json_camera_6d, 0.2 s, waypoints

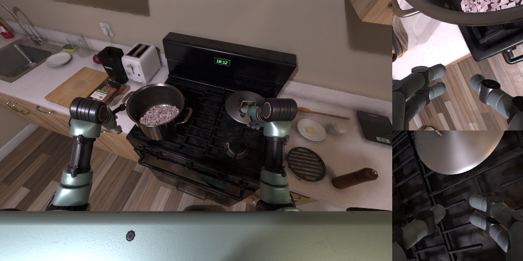R 227 -49 666, -4 4 100, 73 68 1, 28, tips 0 -23 145, 12 22 147, -12 22 146. L -358 -35 666, -20 10 97, 55 83 3, 28, tips 0 23 146, 12 -22 146, -12 -22 146. Base. Head 0 57. Camera 1641, 0 -54 -84
{"right": {"position": [0.227, -0.049, 0.666], "rotation": [0.683, -0.728, 0.059, 0.729, 0.684, 0.005], "gripper": 0.028, "thumb": [0.000, -0.023, 0.145], "index": [0.012, 0.022, 0.147], "middle": [-0.012, 0.022, 0.146]}, "left": {"position": [-0.358, -0.035, 0.666], "rotation": [0.809, -0.545, 0.221, 0.553, 0.833, 0.031], "gripper": 0.028, "thumb": [0.000, 0.023, 0.146], "index": [0.012, -0.022, 0.146], "middle": [-0.012, -0.022, 0.146]}, "base": [0.000, 0.000, 0.000], "head": [0.000, 0.998]}

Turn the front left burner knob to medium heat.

{"right": {"position": [0.228, -0.049, 0.666], "rotation": [0.683, -0.728, 0.059, 0.729, 0.684, 0.006], "gripper": 0.028, "thumb": [0.000, -0.024, 0.145], "index": [0.012, 0.022, 0.147], "middle": [-0.012, 0.021, 0.147]}, "left": {"position": [-0.359, -0.032, 0.668], "rotation": [0.825, -0.521, 0.217, 0.526, 0.850, 0.038], "gripper": 0.025, "thumb": [0.000, 0.020, 0.145], "index": [0.012, -0.021, 0.146], "middle": [-0.012, -0.021, 0.146]}, "base": [0.000, 0.000, 0.000], "head": [0.001, 0.998]}
